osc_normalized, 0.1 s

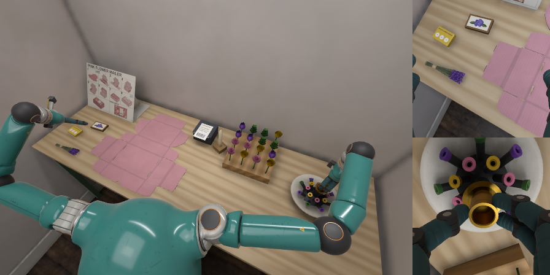R 320 -695 148, 0 1 -100, -74 67 1, 24, tips 0 -20 146, 12 19 147, -12 22 147. L 457 465 302, 60 23 -77, 8 -97 -23, 126, tips 0 75 145, 12 -74 147, -12 -74 147. Base. Camera -89 -236 898, 64 8 -76, 10 -100 -2

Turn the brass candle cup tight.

[0.000, 0.000, 0.000, -0.001, 0.000, -0.328, 0.92, 0.000, 0.056, -0.031, 0.000, -0.044, -0.018, 0.000, -0.040, -0.019, 0.000, 0.000, 0.000, 0.000, 0.000, 0.000, -1.00, 0.000, 0.000, 0.000, 0.000, 0.000, 0.000, 0.000, 0.000, 0.000, 0.000, 0.000, 0.000]
